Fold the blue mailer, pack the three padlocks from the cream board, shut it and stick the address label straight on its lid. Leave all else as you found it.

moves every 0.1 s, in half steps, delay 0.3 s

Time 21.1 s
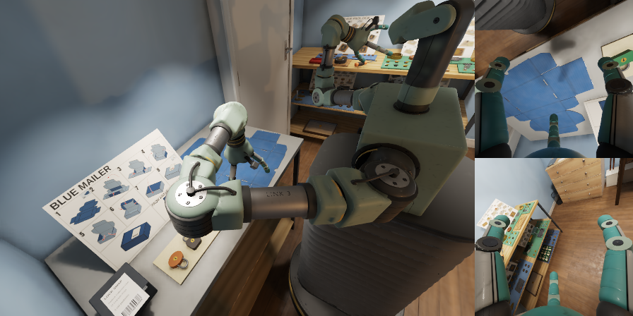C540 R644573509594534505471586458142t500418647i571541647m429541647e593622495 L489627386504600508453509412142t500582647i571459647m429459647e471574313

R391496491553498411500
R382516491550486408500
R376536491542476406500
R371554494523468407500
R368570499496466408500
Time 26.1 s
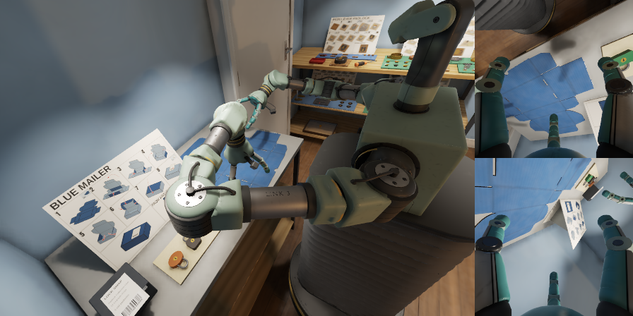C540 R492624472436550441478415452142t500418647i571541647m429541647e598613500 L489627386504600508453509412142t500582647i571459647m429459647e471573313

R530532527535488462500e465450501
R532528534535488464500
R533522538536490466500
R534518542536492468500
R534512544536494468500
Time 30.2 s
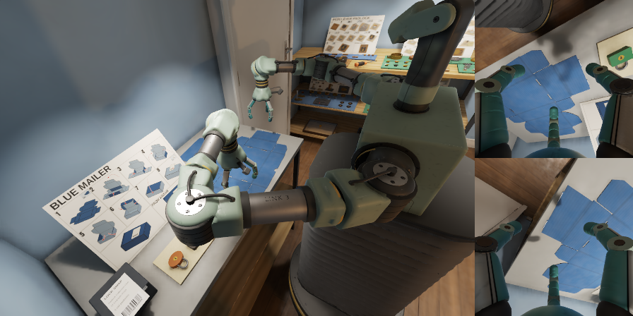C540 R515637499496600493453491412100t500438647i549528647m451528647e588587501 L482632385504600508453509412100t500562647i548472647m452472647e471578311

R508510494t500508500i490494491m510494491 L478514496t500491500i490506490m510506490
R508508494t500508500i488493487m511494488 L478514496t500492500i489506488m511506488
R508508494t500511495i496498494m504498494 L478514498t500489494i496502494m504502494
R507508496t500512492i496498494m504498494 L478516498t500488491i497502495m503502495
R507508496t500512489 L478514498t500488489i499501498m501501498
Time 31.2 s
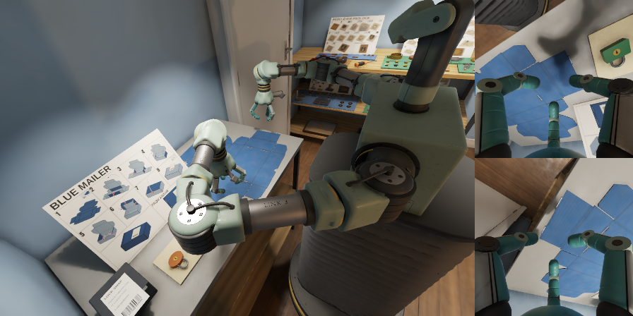C540 R517642498496600493453491412048t500466636i527516633m473516633e590590501 L473638385505600508452509412048t500533636i527484633m473484633e471583310

R507510496498500499500 L478514498t500500498
R507510496 L478516498t500500498
R508510494 L476516496
R508508494 L476514496
R508508494 L478514496
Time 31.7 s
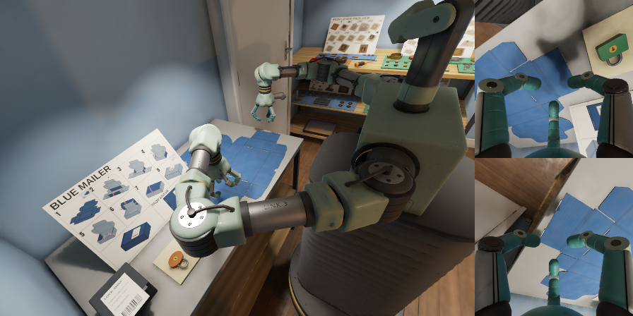C540 R518644497496600492453491412045t500469633i526515633m474515632e591591502 L468642385504600507452509412045t500532634i526485632m474485632e471586310

R507508496 L478514496
R507508496 L478514498
R507508496 L478514498
hold
hold
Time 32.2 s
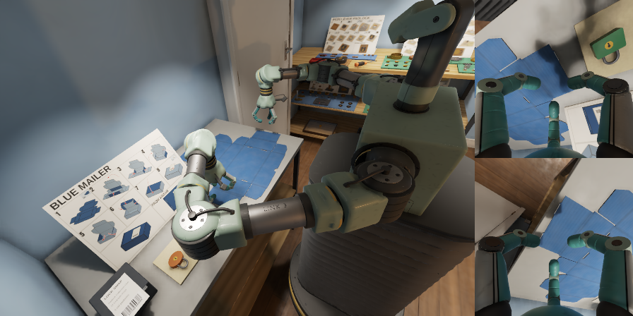C540 R519646497496600492453491412046t500468632i527516633m473516632e593592502 L463645384504600507453508412046t500531633i527485632m473485632e471589310

hold
L501498498
hold
hold
R500524494 L503522503
R499548489 L507546506
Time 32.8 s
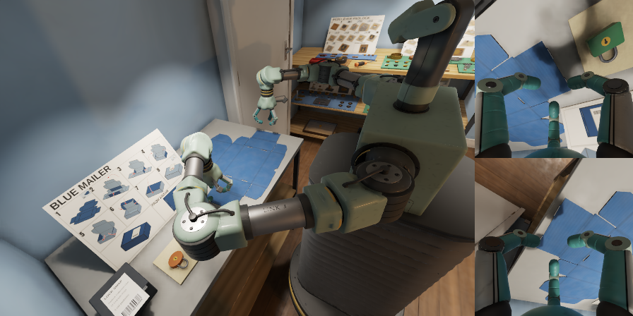C540 R520648496496600492453491412046t500468632i527516633m473516632e593593502 L460648384504600507452508412046t500531633i527485632m473485632e471590310

R497566487 L508566508
R497566487 L506568508
R498556491 L505558505
R500544494 L504544501
R501534496 L504534501
R501528496 L504526499
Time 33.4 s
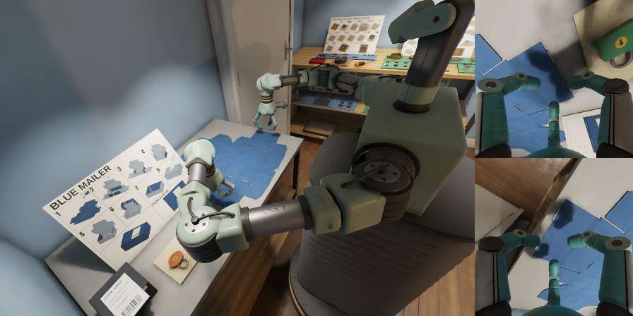C540 R520656495496600492453491412046t500468632i527516633m473516632e593598501 L461656385504600507453508412046t500531633i527485632m473485632e471596311

L504518499
R501508498
hold
hold
L502504501i500499500m500499500
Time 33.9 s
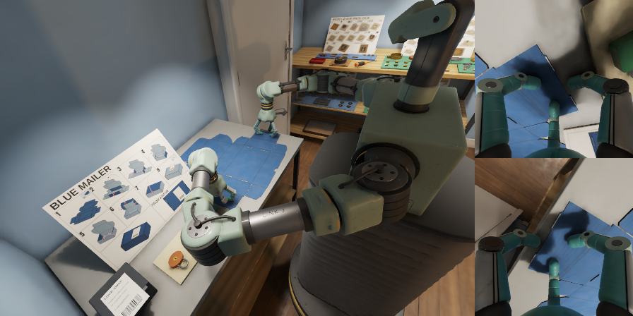C540 R519664494496600492453491412046t500469632i527516632m474516632e592603501 L461664386504600507453508412046t500531633i527485632m473485632e472600312

Rt500501501m499500501 L502506501
hold
Lt500500501i500499501
Rt500500501 Lm499499501
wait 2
R498502491 L505504505
R495504486 L508504510i501499502
R491504479t500499501 L512504518i501498502m499498502
R490504476 L513504520
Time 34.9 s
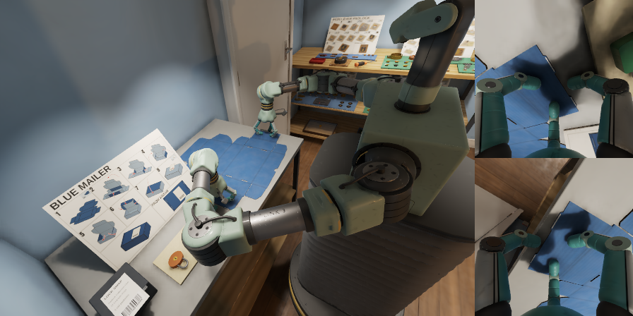C540 R519664494496600492453491412045t500470632i527516632m474516632e592603501 L461664386504600507453508412046t500531632i527485632m473485632e472601312

R493504479m499501501 L512504516
R496504484 L509504511t500500501
R497502489t500502501 L507502506
R497498489 L507498504503500497500t500497501
R498492491496500501500t500504500 L505492504
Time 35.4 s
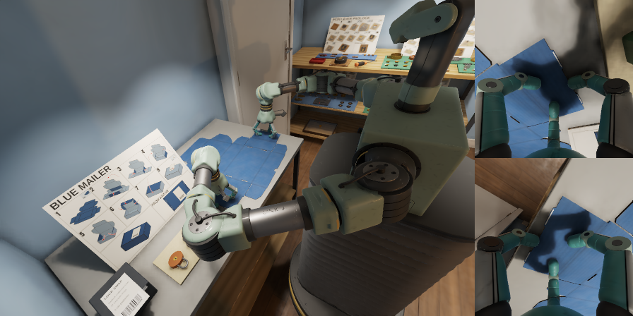C540 R518664492496600493453492412047t500466633i527516632m473515633e591603500 L462664389503600507453508412046t500533633i526485632m473485633e471601315

R498486491493500502500t500505500 L505484504505500495500t500496500i502498501
R499474489490500506500t500506499m501500499 L507472506510500494500t500495500i500500499m500500499
R497462487488500507500t500507498 L509462506512500493500t500494499i500501499m500501499
R496454484485498508500t500508497 L510454509514500494500t500493498
R493450479485498508500t500509497 L513452514515502492500t500492496
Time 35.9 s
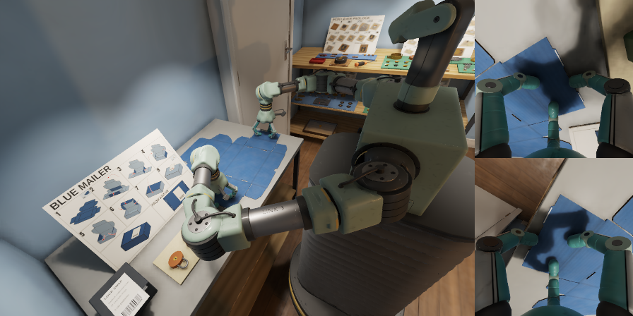C540 R518663491496600491452490413049t500465635i527516632m473515633e591603500 L462663389505600508453510412050t500534635i528483634m473483634e471600315

R490452476483498510500t500510496 L516452519517502492500t500491495
R487456472483500510500t500511496 L516456523517500490500t500490495
R484460467483500510500t500512496 L519460528517500490500t500489496
R481464462483500510500t500512496 L522464533517500490500t500488496i499500500
R479470457481498509500t500512496 L525470538517500490500t500488497
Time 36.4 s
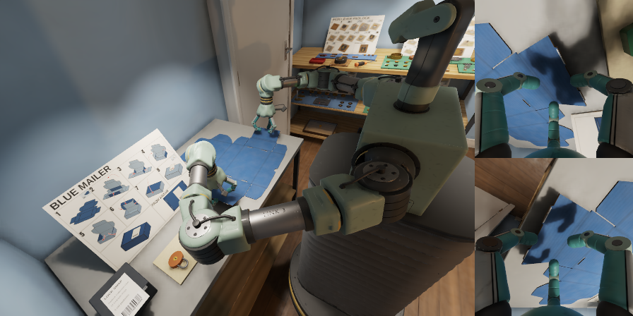C540 R517655490491598483453481414049t500464635i527516632m473515632e593600501 L463655391509598517453519414051t500536635i528484633m473484633e471598312

R477476454481498507500t500511498 L526476540517502490500t500488499
R479480457483498508500t500506501 L524480540515502490500
R485478463t500500503 L523480531t500498503
R501468480505500497500t500497504 L518470509496500501500t500503504
R523458492520500489500t500495504 L519460482481500509500t500505504
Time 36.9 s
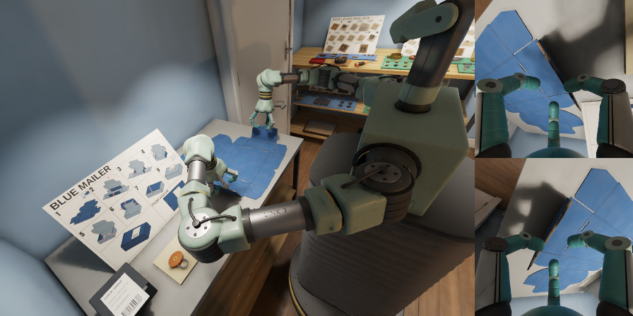C540 R513647483486595473455469416040t500478628i527516632m473515632e592598501 L467647397514595527454530416041t500523629i527484633m473484633e471596312

R551466481526500486500t500495503 L542466466474500514500t500505503
R573482462526500486500t500494501 L571484459473500515500t500506501
R585504440522500487500 L596504460478500513500t500505499
R585520432520500489500t500497499 L603522464480500511500
R571546437515500492500 L590546473485500508500e500512523
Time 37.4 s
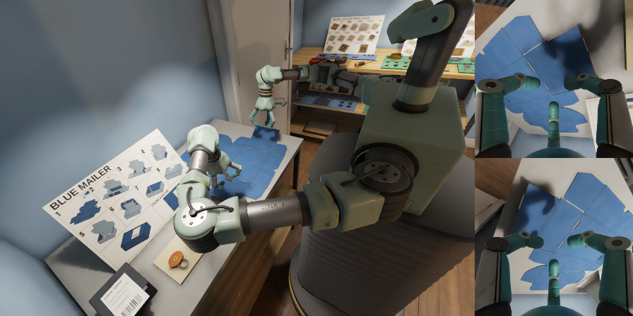C540 R518642479490598482454479414043t500472634i527516632m473515632e593592502 L473642395510598518453521414044t500528634i527484633m473484633e470589314

R553570444510500492500 L573570485488500505500e499536527
R532586457 L552584493e501556525
R519588468 L535588501e504568518
R510570480 L522572502
R505552489 L514552502
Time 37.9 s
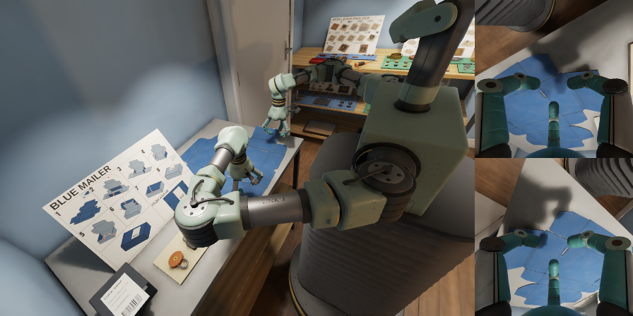C540 R531650468495600492453490412045t500469633i527516632m473515632e597592503 L489650391504600508452509413046t500531633i527484633m473484633e470589317

R502538492 L508538500
R501528496 L502528499
R501518496 L502520499
hold
hold
